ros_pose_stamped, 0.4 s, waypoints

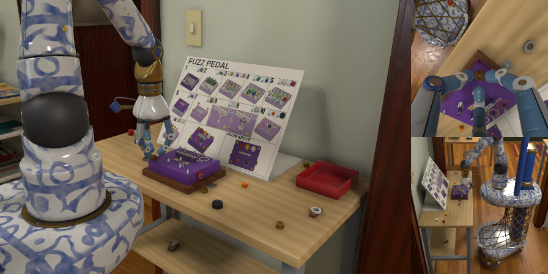R 359 79 71, 1 0 -100, 99 10 1, 20, tips 0 -18 147, 15 9 146, -15 9 146. Base. Camera -272 -591 432, 74 58 -34, 62 -78 0
pose: {position: {x: 0.3586, y: 0.0788, z: 0.0707}, orientation: {x: 0.669, y: 0.743, z: 0.002, w: 0.002}}
gripper: {position: 0.0200}
thumb: {thumb_x: 0.0000, thumb_y: -0.0183, thumb_z: 0.1470}
index: {index_x: 0.0153, index_y: 0.0093, index_z: 0.1461}
middle: {middle_x: -0.0155, middle_y: 0.0087, middle_z: 0.1462}
base: {forward: 0.0000, left: 0.0000, turn_left: 0.000}

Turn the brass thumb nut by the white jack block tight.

pose: {position: {x: 0.3590, y: 0.0788, z: 0.0673}, orientation: {x: 0.342, y: 0.940, z: 0.003, w: 0.002}}
gripper: {position: 0.0198}
index: {index_x: 0.0146, index_y: 0.0093, index_z: 0.1461}
middle: {middle_x: -0.0153, middle_y: 0.0086, middle_z: 0.1461}
base: {forward: 0.0003, left: -0.0003, turn_left: 0.000}
